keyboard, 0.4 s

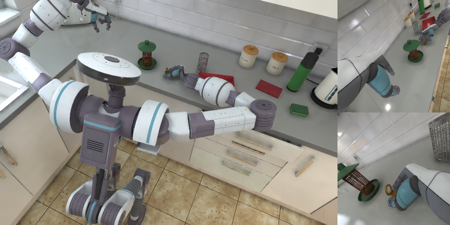R 56 1032 1205, -81 49 32, 41 8 91, 20, tips 21 29 153, 23 86 154, 9 53 85. L -357 813 1336, 1 100 0, -87 0 -49, 24, tips 21 -28 154, 22 -89 155, 9 -54 93. Camera 1958, 5 76 64, 100 -6 0

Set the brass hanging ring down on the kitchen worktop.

R> d3 r2 s2 z9 index -1 3 0 middle 0 0 5 L> d5 s3 x4 thumb 1 -5 -1 index 1 4 -1 middle 0 0 -1
